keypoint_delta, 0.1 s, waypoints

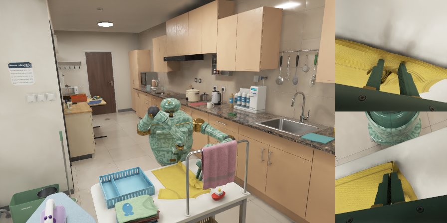R 61 772 1589, -10 98 19, 94 3 34, 4. L 193 796 1354, -39 90 -18, 44 0 -90, 28. Base. Camera 824, -1 22 97, 100 3 0

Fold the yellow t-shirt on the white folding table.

R510491510498500498506500501 L500500500 B500500500
